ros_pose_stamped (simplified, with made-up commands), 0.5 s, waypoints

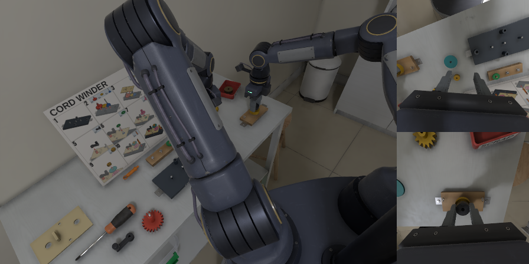R 572 -45 53, 0 0 -100, 64 -77 0, 30. L 487 180 116, 0 0 -100, -20 98 0, 52. Base. Camera -92 274 696, 67 -8 -74, -20 -98 -8
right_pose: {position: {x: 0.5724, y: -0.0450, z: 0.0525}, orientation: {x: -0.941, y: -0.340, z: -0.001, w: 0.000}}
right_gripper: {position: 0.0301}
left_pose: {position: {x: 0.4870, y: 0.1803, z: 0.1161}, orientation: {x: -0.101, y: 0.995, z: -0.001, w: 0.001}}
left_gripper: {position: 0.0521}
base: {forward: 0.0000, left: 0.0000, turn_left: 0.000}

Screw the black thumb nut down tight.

right_pose: {position: {x: 0.5728, y: -0.0459, z: 0.0527}, orientation: {x: -1.000, y: 0.021, z: 0.000, w: 0.000}}
right_gripper: {position: 0.0007}
left_pose: {position: {x: 0.4870, y: 0.1802, z: 0.1161}, orientation: {x: -0.101, y: 0.995, z: 0.000, w: 0.001}}
base: {forward: 0.0000, left: -0.0001, turn_left: 0.000}
